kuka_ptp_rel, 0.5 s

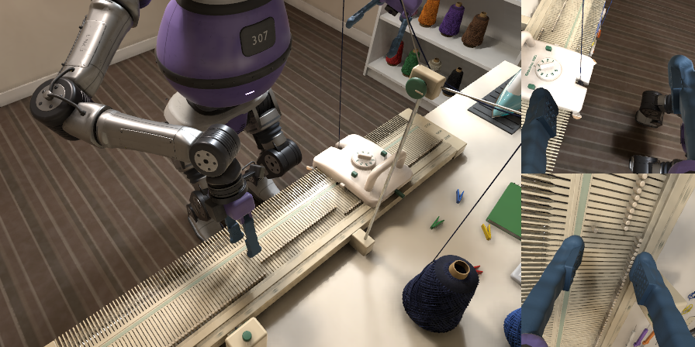R joints 51 54 -53 93 -122 78 -58, 572 -368 834, 34 0 -94, 94 0 34, 44. L joints 49 45 -34 117 -80 74 0, 436 107 1038, 7 -82 -57, -87 -33 37, 100. Torso joints 197. Camera 902 -601 1495, -51 42 -75, 63 77 0

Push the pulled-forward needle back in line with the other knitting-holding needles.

R: PTP_REL {A1 -0.73, A2 -3.10, A3 -1.37, A4 -4.17, A5 -2.10, A6 -2.65, A7 -0.59}
